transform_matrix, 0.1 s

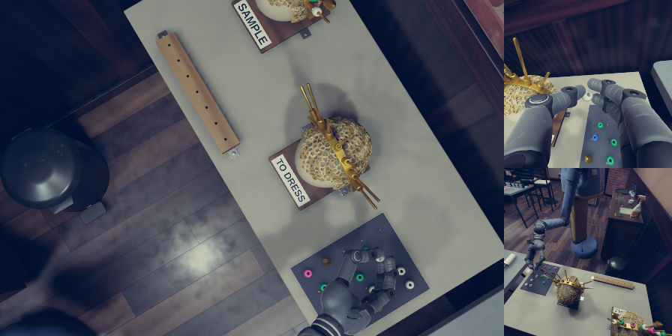R 502 -1003 219, 65 -63 -43, -76 -59 -29, 6, tips 0 -16 175, 15 8 175, -15 17 178. Base. Camera 575 -757 1520, 9 1 -100, -2 -100 -1
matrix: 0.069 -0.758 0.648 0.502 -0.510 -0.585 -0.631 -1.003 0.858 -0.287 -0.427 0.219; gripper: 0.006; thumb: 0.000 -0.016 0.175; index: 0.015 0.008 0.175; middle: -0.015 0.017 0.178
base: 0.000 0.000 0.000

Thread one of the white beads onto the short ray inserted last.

matrix: 0.043 -0.664 0.747 0.527 -0.587 -0.622 -0.519 -0.966 0.809 -0.416 -0.416 0.243; gripper: 0.000; thumb: 0.000 -0.008 0.172; middle: -0.015 0.006 0.174
